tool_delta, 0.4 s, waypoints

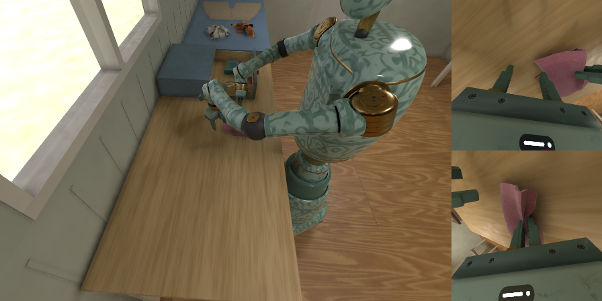R 85 761 873, -4 82 -57, 6 57 82, 9. L -17 737 768, 11 99 9, 76 -14 64, 54. Base. Camera 813, 1 77 63, 100 -2 0

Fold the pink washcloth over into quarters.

R500531496507499501497 L512528513501501500500 B500500500
